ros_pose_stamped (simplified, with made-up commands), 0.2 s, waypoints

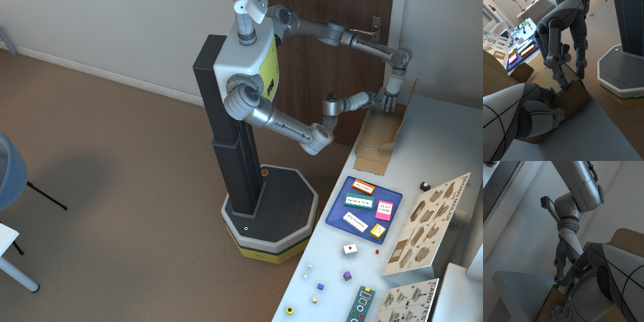R 497 303 846, 48 40 -79, 72 33 61, 18, tips 15 30 133, 16 81 135, 7 47 76, -11 45 67. L 578 361 820, 2 10 -99, 17 98 11, 6, tips 26 -87 115, 30 -110 131, 6 -109 141, -19 -107 133. Base. Camera 621 -1324 2587, -29 54 -79, 94 29 -15
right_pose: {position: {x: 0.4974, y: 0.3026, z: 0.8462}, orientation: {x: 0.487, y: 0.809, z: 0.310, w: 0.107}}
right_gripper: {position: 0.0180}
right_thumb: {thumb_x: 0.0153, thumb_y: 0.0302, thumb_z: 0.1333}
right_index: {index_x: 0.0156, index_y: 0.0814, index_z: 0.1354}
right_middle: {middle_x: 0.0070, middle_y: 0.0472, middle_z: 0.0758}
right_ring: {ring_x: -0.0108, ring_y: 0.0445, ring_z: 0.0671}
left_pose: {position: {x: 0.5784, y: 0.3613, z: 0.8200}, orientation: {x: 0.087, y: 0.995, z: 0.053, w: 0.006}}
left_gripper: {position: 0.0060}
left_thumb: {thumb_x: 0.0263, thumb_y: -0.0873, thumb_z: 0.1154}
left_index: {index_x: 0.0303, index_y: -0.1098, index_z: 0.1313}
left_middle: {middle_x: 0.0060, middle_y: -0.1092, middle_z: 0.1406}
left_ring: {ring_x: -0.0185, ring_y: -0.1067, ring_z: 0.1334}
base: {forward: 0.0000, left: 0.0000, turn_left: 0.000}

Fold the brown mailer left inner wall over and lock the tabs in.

right_pose: {position: {x: 0.5002, y: 0.3016, z: 0.8387}, orientation: {x: 0.491, y: 0.812, z: 0.299, w: 0.101}}
right_gripper: {position: 0.0023}
right_thumb: {thumb_x: 0.0143, thumb_y: 0.0305, thumb_z: 0.1325}
right_index: {index_x: 0.0169, index_y: 0.0680, index_z: 0.1337}
right_middle: {middle_x: 0.0071, middle_y: 0.0473, middle_z: 0.0752}
right_ring: {ring_x: -0.0108, ring_y: 0.0445, ring_z: 0.0667}
left_pose: {position: {x: 0.5794, y: 0.3649, z: 0.8180}, orientation: {x: 0.081, y: 0.994, z: 0.066, w: 0.005}}
left_gripper: {position: 0.0000}
left_thumb: {thumb_x: 0.0285, thumb_y: -0.0943, thumb_z: 0.1090}
left_index: {index_x: 0.0283, index_y: -0.0928, index_z: 0.1333}
left_middle: {middle_x: 0.0060, middle_y: -0.0922, middle_z: 0.1416}
left_ring: {ring_x: -0.0166, ring_y: -0.0897, ring_z: 0.1354}
base: {forward: 0.0000, left: 0.0001, turn_left: 0.000}
